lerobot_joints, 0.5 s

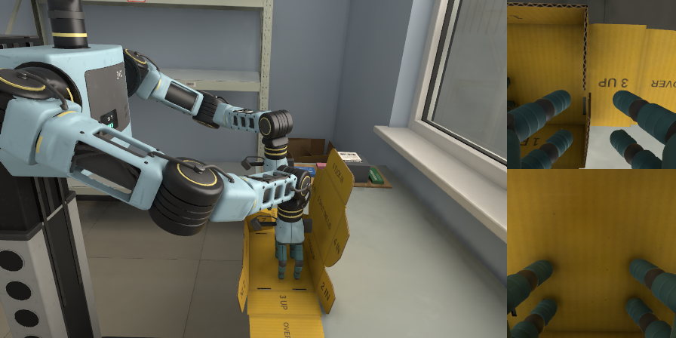R joints 65 11 -87 65 67 -77 -36, 511 -34 797, 3 0 -100, -2 100 0, 59, tips 18 -38 131, 19 38 131, -19 38 131, -19 -38 131. L joints 55 31 -63 95 58 -96 -34, 486 125 886, 6 0 -100, -2 100 0, 32, tips 19 24 131, 19 -24 131, -19 -24 131, -19 24 131. Torso joints 721. Base. Camera 411 -719 1331, 1 92 -38, 100 0 3
{"right_j1.pos": 64.7, "right_j2.pos": 11.5, "right_j3.pos": -87.4, "right_j4.pos": 65.2, "right_j5.pos": 67.1, "right_j6.pos": -76.7, "right_j7.pos": -35.5, "right_grip.pos": 53, "right_thumb_x.pos": 18.5, "right_thumb_y.pos": -38.0, "right_thumb_z.pos": 130.9, "right_index_x.pos": 18.6, "right_index_y.pos": 37.6, "right_index_z.pos": 130.9, "right_middle_x.pos": -18.6, "right_middle_y.pos": 37.7, "right_middle_z.pos": 130.9, "right_ring_x.pos": -18.6, "right_ring_y.pos": -38.0, "right_ring_z.pos": 131.1, "left_j1.pos": 54.7, "left_j2.pos": 31.1, "left_j3.pos": -63.3, "left_j4.pos": 95.0, "left_j5.pos": 58.0, "left_j6.pos": -96.5, "left_j7.pos": -34.3, "left_grip.pos": 29, "left_thumb_x.pos": 18.6, "left_thumb_y.pos": 24.3, "left_thumb_z.pos": 131.2, "left_index_x.pos": 18.6, "left_index_y.pos": -24.1, "left_index_z.pos": 130.8, "left_middle_x.pos": -18.6, "left_middle_y.pos": -23.9, "left_middle_z.pos": 130.9, "left_ring_x.pos": -18.6, "left_ring_y.pos": 24.0, "left_ring_z.pos": 130.8, "t1.pos": 720.6, "forward.pos": 0.0, "left.pos": 0.0, "turn_left.pos": 0.0}

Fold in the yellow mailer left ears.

{"right_j1.pos": 63.7, "right_j2.pos": 11.4, "right_j3.pos": -88.1, "right_j4.pos": 64.5, "right_j5.pos": 65.8, "right_j6.pos": -74.7, "right_j7.pos": -35.6, "right_grip.pos": 57, "right_thumb_x.pos": 17.5, "right_thumb_y.pos": -38.7, "right_thumb_z.pos": 131.4, "right_index_x.pos": 18.6, "right_index_y.pos": 41.2, "right_index_z.pos": 132.4, "right_middle_x.pos": -18.6, "right_middle_y.pos": 37.8, "right_middle_z.pos": 131.0, "right_ring_x.pos": -18.6, "right_ring_y.pos": -38.2, "right_ring_z.pos": 131.1, "left_j1.pos": 52.9, "left_j2.pos": 25.4, "left_j3.pos": -65.6, "left_j4.pos": 81.1, "left_j5.pos": 58.5, "left_j6.pos": -92.3, "left_j7.pos": -41.2, "left_grip.pos": 15, "left_thumb_x.pos": 18.6, "left_thumb_y.pos": 15.0, "left_thumb_z.pos": 131.2, "left_index_x.pos": 18.6, "left_index_y.pos": -16.5, "left_index_z.pos": 130.8, "left_middle_x.pos": -18.6, "left_middle_y.pos": -15.3, "left_middle_z.pos": 130.9, "left_ring_x.pos": -18.6, "left_ring_y.pos": 17.1, "left_ring_z.pos": 130.8, "t1.pos": 719.6, "forward.pos": 0.2, "left.pos": -0.1, "turn_left.pos": 0.0}
